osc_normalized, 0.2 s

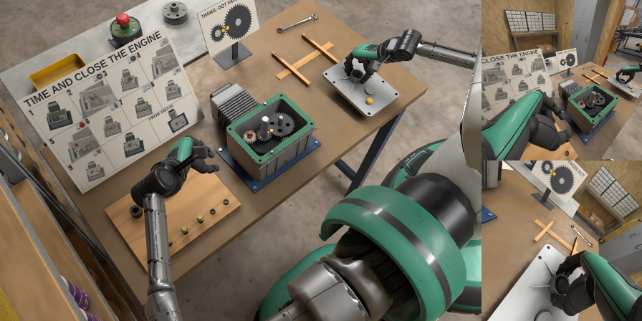R 456 -362 946, -1 0 -100, 100 1 -1, 33, tips 15 22 125, 24 69 125, 6 71 125, -11 43 56, -22 41 51. L 406 226 1120, -22 -57 -79, -94 34 1, 10, tips 15 -29 125, 15 -64 126, 7 -43 74, -10 -40 66, -21 -39 59. Base. Camera 5 471 1926, 39 -32 -87, -63 -78 0

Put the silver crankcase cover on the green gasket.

[0.000, 0.001, 0.002, 0.000, 0.000, 0.000, 0.62, 0.000, 0.000, 0.000, 0.000, 0.000, 0.000, 0.000, 0.000, 0.000, 0.000, 0.000, 0.000, 0.000, 0.000, 0.000, 0.000, 0.000, 0.000, 0.000, 0.000, 0.000, 0.80, 0.000, 0.000, 0.000, 0.000, 0.000, 0.000, 0.000, 0.000, 0.000, 0.000, 0.000, 0.000, 0.000, 0.000, 0.000, 0.000, 0.000, 0.000]
